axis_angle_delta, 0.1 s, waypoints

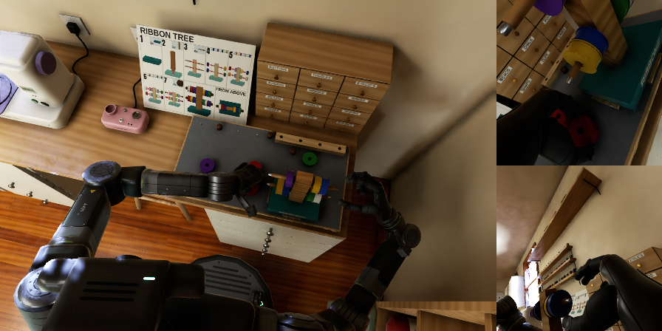R 401 -347 211, 7 100 0, 64 -4 77, 58, tips 15 10 124, 23 83 126, 6 83 125, -10 40 66, -21 39 60. L 418 -78 55, 1 2 -100, -81 59 0, 42, tips 15 -18 124, 23 -75 125, 6 -75 125, -9 -40 62, -21 -39 56. Base. Camera 77 -132 1059, 38 7 -92, 18 -98 0

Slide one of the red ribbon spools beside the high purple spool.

right position: 0.0 0.0 0.0; gripper: 5.9; thumb: 0.0 0.0 0.0; index: 0.1 0.1 0.0; middle: 0.0 0.0 0.0; ring: 0.0 0.0 0.0; little: 0.0 0.0 0.0
left position: 0.0 0.0 2.3; rotation: -0.93 -0.35 -0.10 0.3; gripper: 2.7; thumb: 0.2 -3.0 -0.7; index: -0.1 1.5 -0.3; middle: 0.0 1.5 -0.4; ring: 0.0 0.0 -0.3; little: 0.1 0.0 -0.2
base: 0.0 0.0 0.0
